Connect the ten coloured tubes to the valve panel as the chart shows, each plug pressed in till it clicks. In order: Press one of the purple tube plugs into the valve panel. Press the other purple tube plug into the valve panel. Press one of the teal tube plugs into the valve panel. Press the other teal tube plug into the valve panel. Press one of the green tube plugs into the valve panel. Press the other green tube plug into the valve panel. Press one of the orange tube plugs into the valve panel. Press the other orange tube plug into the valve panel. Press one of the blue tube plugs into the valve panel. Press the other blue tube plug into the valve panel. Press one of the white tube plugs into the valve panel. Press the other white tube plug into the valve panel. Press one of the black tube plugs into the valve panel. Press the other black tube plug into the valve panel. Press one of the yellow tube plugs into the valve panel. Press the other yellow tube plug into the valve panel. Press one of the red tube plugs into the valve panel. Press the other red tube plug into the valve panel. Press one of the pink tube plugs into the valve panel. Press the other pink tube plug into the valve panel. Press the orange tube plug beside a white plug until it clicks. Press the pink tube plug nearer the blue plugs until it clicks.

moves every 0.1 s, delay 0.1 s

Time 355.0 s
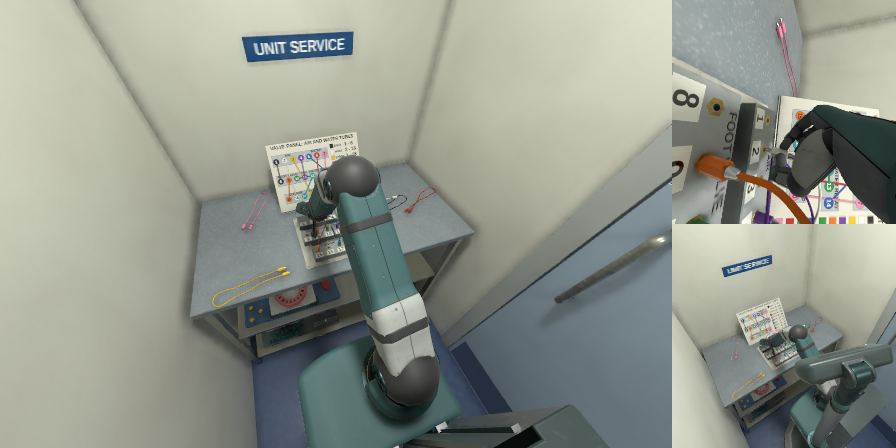C547 R471670421529578556412499547002t518533607i519555609m507544565e504561328 E481547

R498504500
R497503499t500505497i501494497
hold
Rt501506497i501492496m500501499
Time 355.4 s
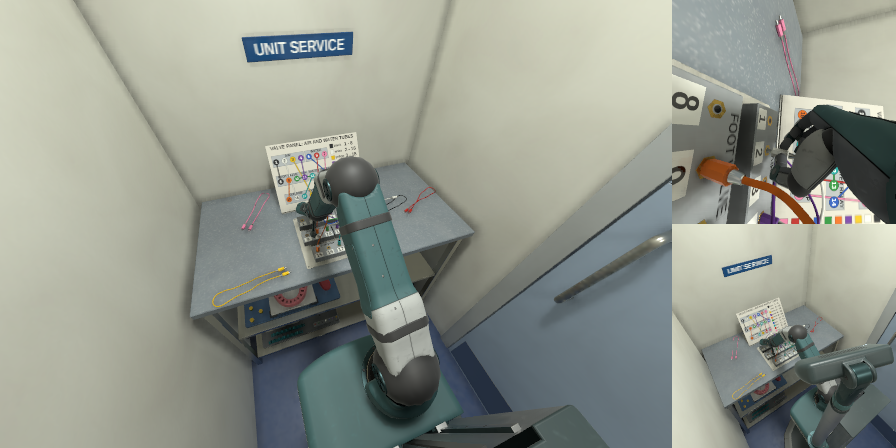C547 R470672421528579554412498548001t517533607i519555609m507544565e504562328 E481547

Rt502507497m500501498
Ri502491495
Rt503510495i502489493
R499502499501499499500t504516491i504483489m500500501
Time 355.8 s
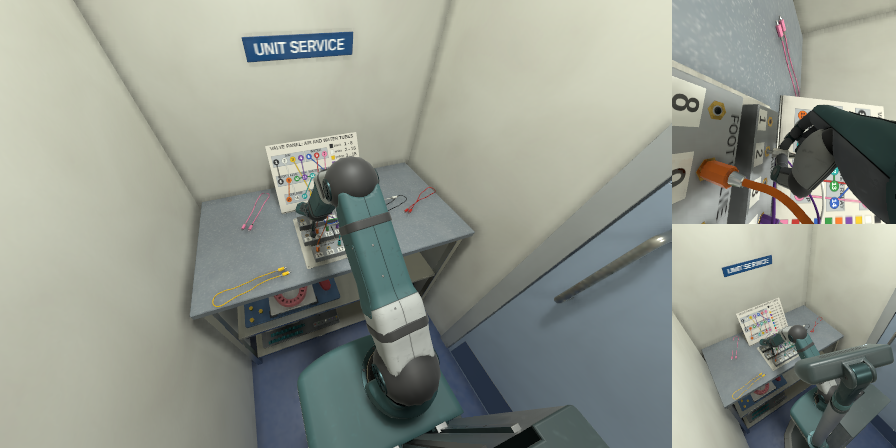C547 R470672421528579554412498548002t516534607i518555610m507545564e504562328 E481547

R499502499502498498500t505523485i506478483m500500501
R499503499m499500500
R499505499i505478482m500500499
R500506499
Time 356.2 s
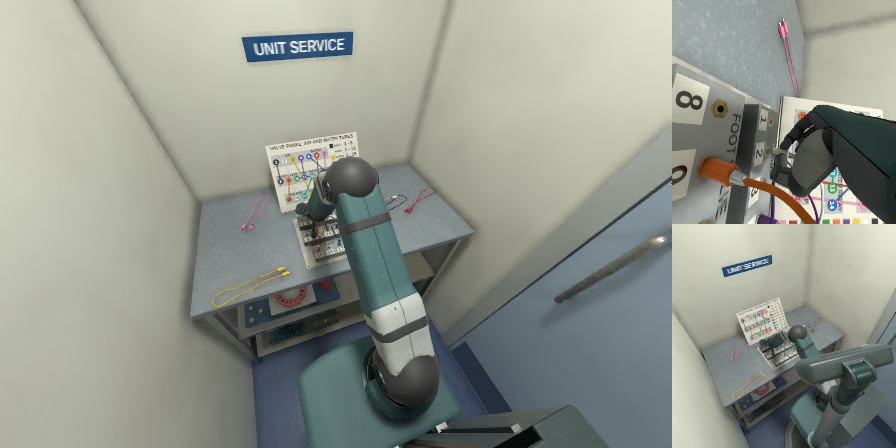C547 R470672421529578556411499546001t517534607i518555609m507545564e504562328 E481547

R500509499m500500499
R500511499
R500513498
R501513498
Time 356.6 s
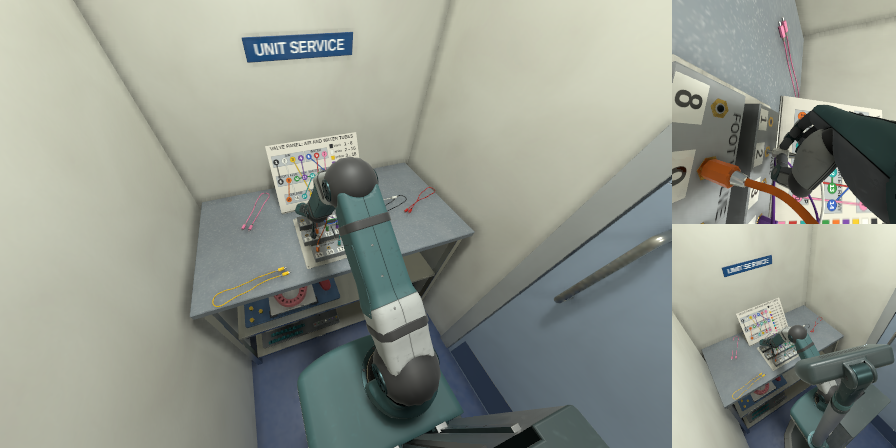C547 R470672422528577557411498546001t516534607i519555610m506545563e503562329 E481547

R501512497
hold
hold
hold
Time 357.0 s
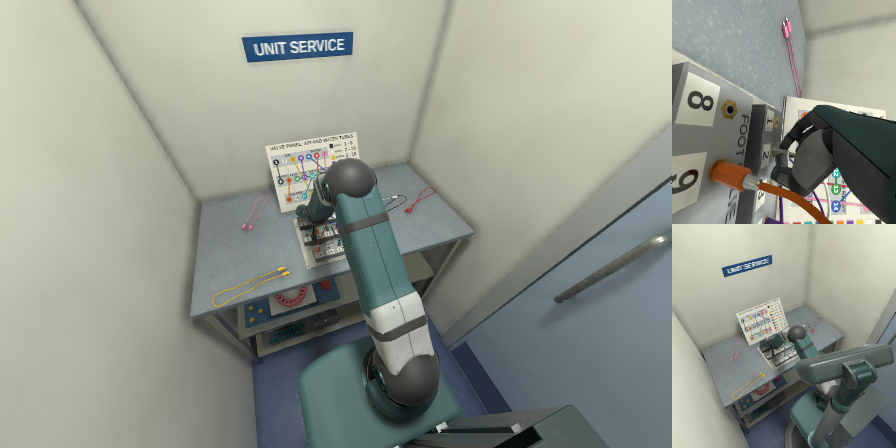C547 R470674421528577557411498546001t516534607i519555610m506545563e503563330 E481547

hold
R501504499
R501501499t503518489i504481487
R501500499t501507497i501493496
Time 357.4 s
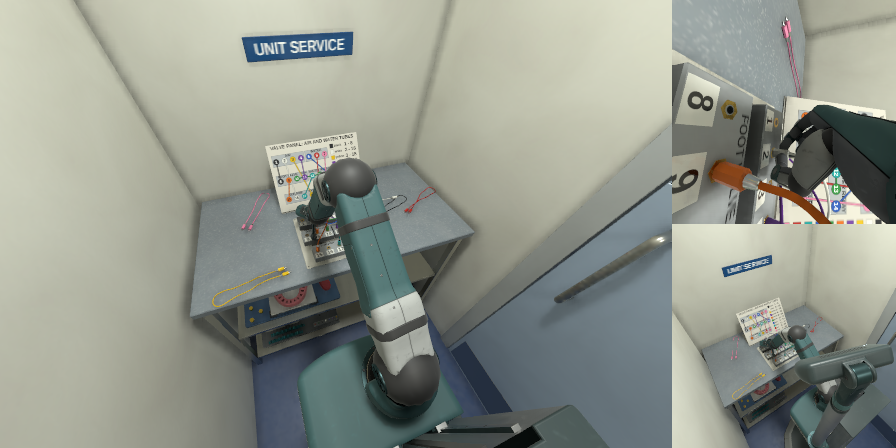C547 R470674421528577557411498547001t516534607i519555610m506545563e503563329 E481547

Rt500499500i500501500
Rt500496501i500503500
R500500499t500494501i500505500
Rt500491499i499512498m500499505
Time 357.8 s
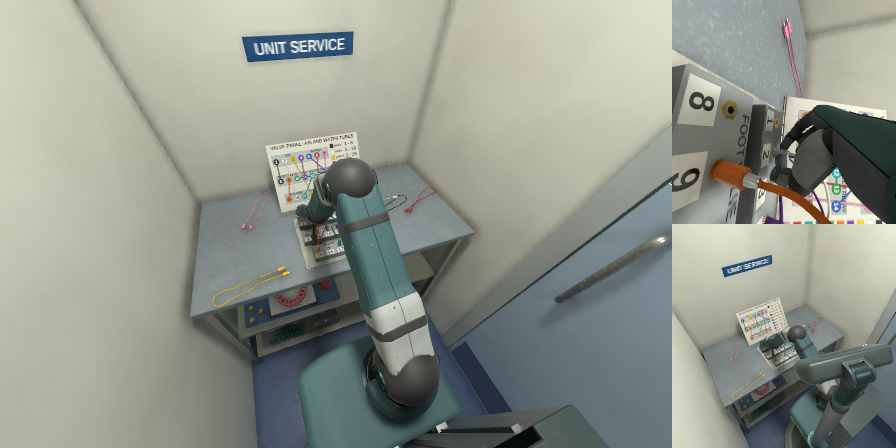C547 R470674421529578556411499546004t516532608i518557610m506545563e503563329 E481547

Rt501496499i499510498m500500506
Rt501500498i499506498m500500506
Ri500500499m500500506
Ri500499500m500499505
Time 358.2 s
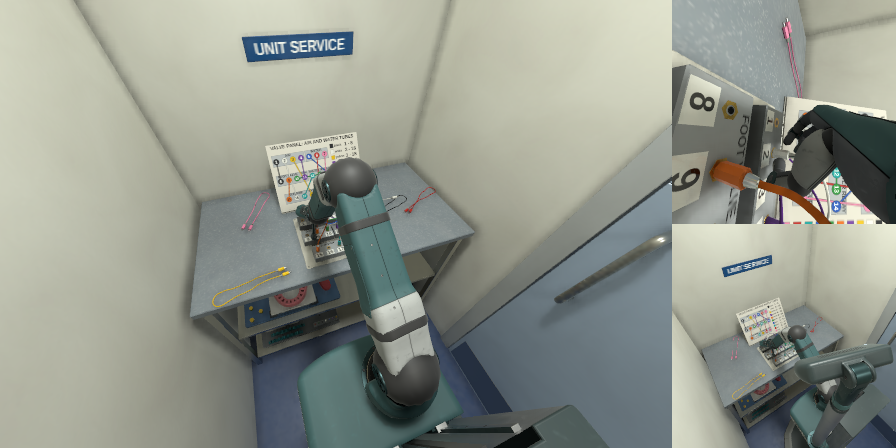C547 R470674421529578556411499546014t517527607i517567608m506545569e503563329 E481547

Rt500501500i500499500m500499504
hold
Rm500500502
R500499499
R497491493500499500500
R493481487500498500500
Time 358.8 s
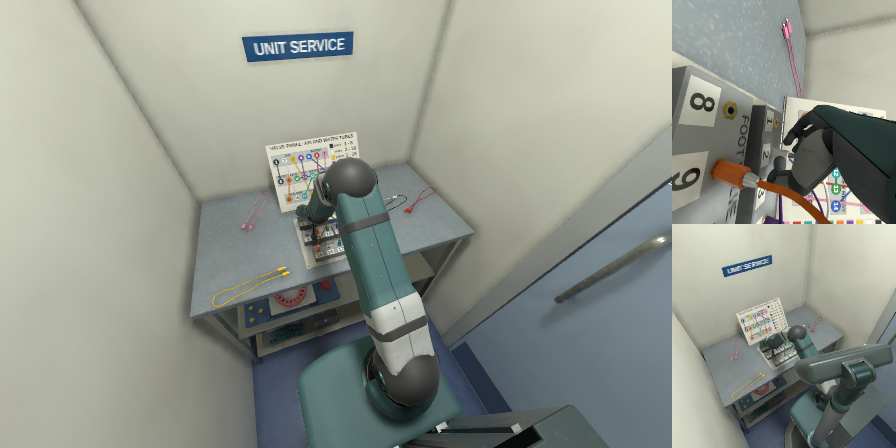C547 R470674420528578556411499546011t517529606i517566608m506543574e504562329 E481547

R492469484500498500500t500503499i500497499m500500499
R493461485500498500500t500504500i500495500m499500500
R496452491m499500500
R499445495t500503501i500496501m500500501
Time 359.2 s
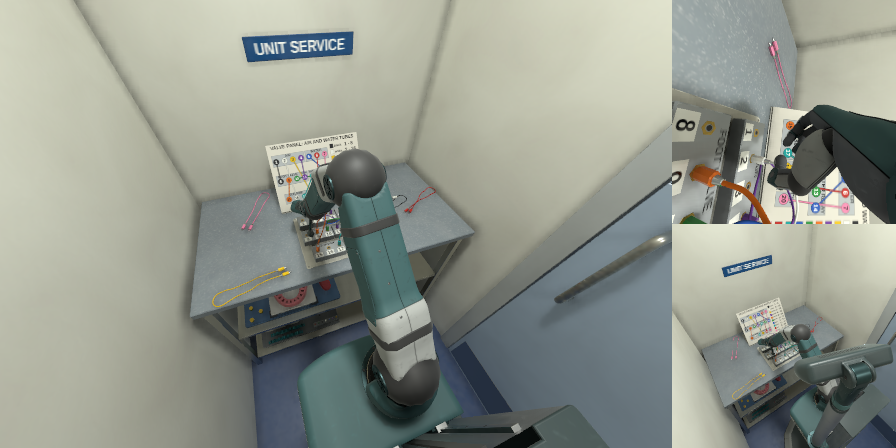C547 R467660414526577558410499543007t517531606i518563607m506543574e505554321 E481547

R503443493500500500500i501495500
R508448486501500500500i501495500
R517467471502500500500t501502500i501495500
R523491460503500500500t500503500i500495500
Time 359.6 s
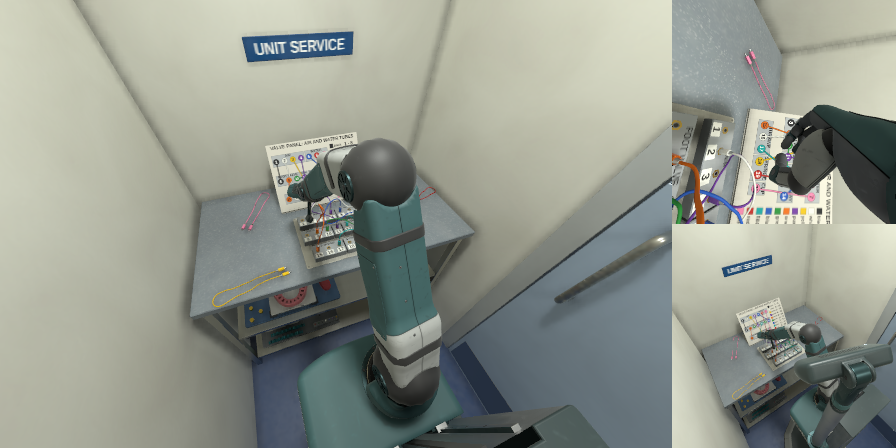C547 R469638409526577559410498543002t517534607i519558608m506543575e511543307 E481547

R521520464503499500500i500495500
R514542477502500499500t500503500i500495500
R507555490t500503499i501495499
R503554497500500500500t500503500i501495499
